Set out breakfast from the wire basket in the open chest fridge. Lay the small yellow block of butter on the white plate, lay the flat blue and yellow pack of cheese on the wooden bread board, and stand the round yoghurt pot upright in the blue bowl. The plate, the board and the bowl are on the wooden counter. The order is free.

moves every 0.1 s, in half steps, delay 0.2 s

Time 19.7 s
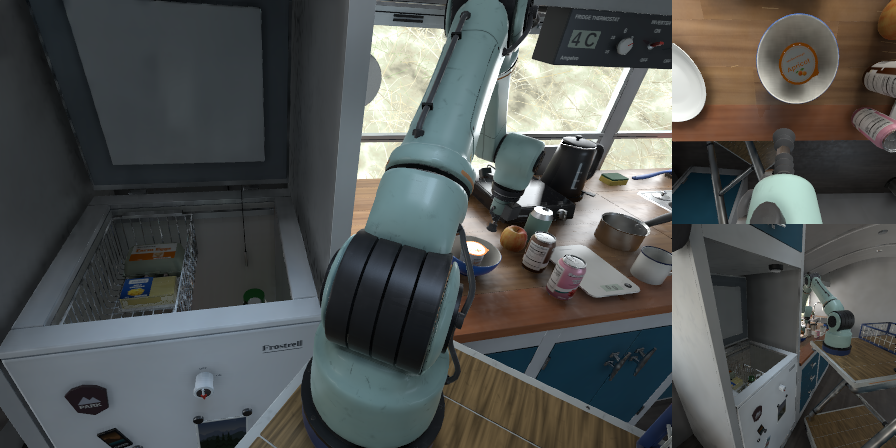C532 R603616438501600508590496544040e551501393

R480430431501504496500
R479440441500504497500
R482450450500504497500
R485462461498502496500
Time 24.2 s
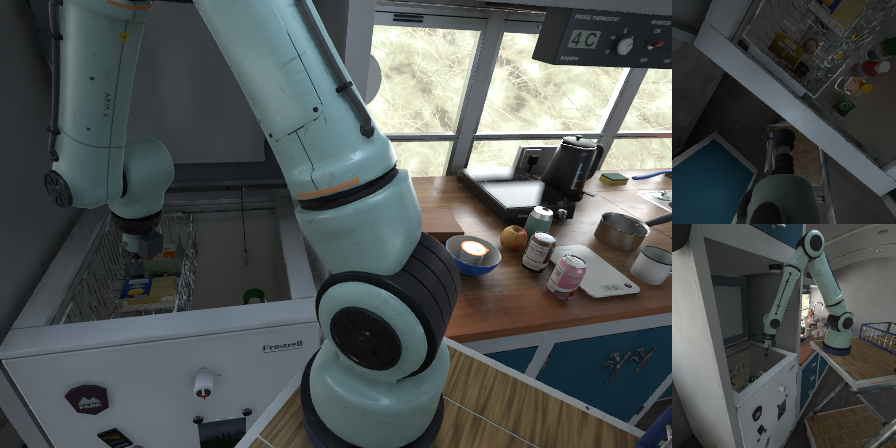C532 R417615379482598505544504590040e456487345

R437586581508508486500
R443584589503508489500
R448582592498508493500
R454580597494506494500
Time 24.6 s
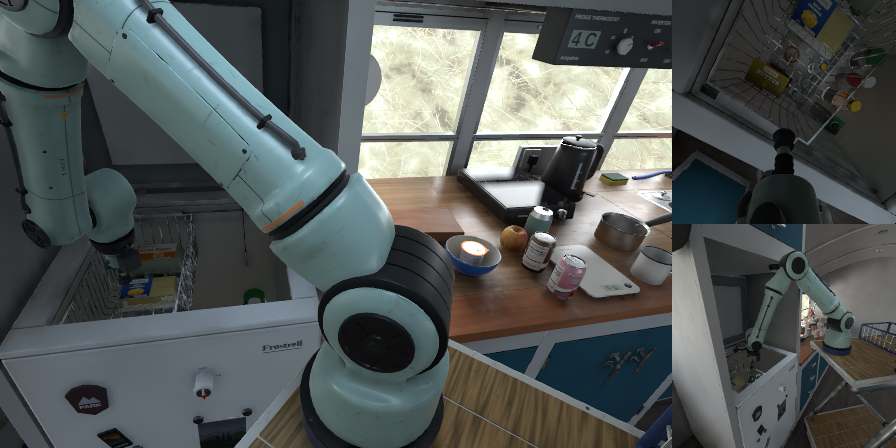C532 R402634396494599513549492587040e436510350

R458576596491504495500
R468568588491504497500
R474562577493504499500
R477554561494502500500
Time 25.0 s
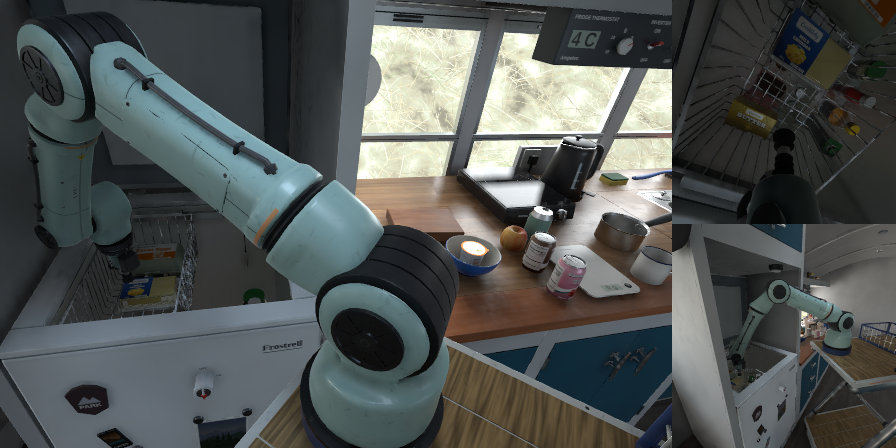C532 R392652417500600508552493585040e432534369

R484546546496500502500
R491534530
R493524519
R497512509500500500500
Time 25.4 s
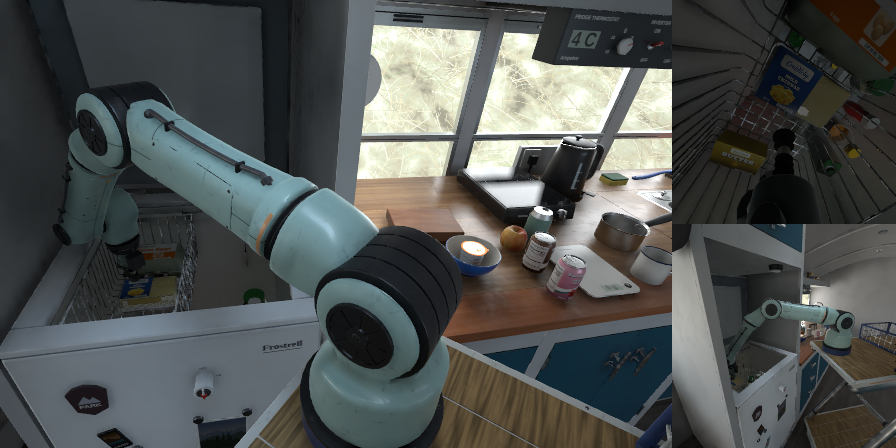C532 R387663430501600503553497584040e433550378

hold
hold
hold
R501514501500500500460
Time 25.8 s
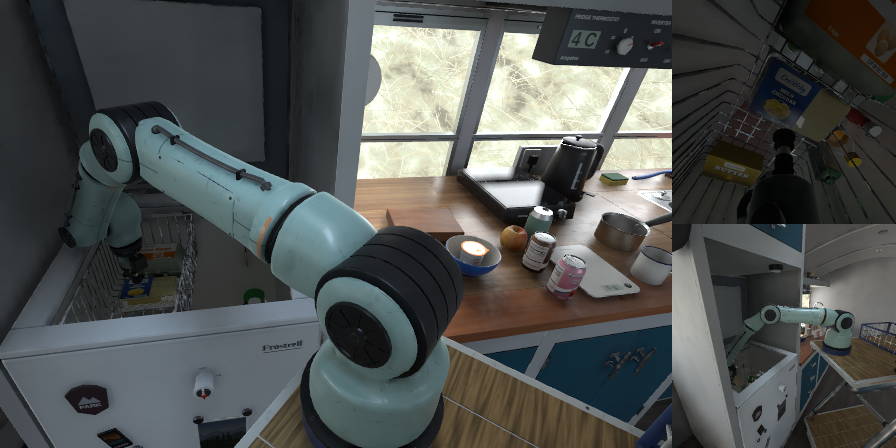C532 R387666432501600503553497584040e433553379

R500532503
R500538503
R500536503
R501530501
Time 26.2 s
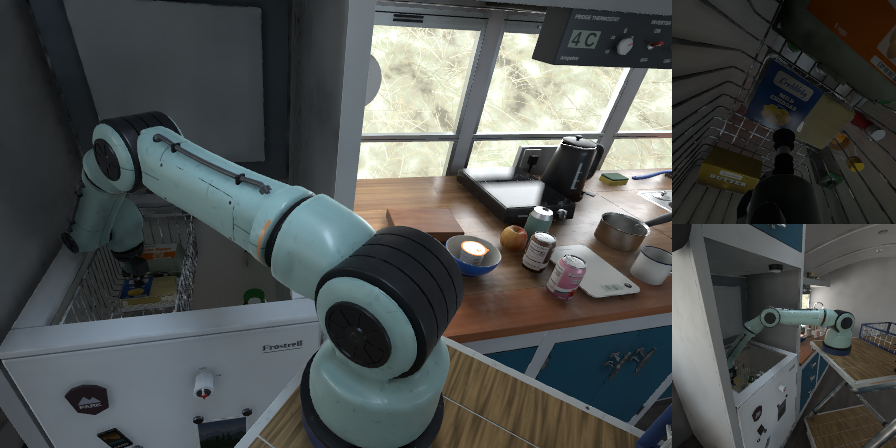C532 R387672432501600503553497584000e433559379

R500522500
R501516499499500501500
R501510499
hold
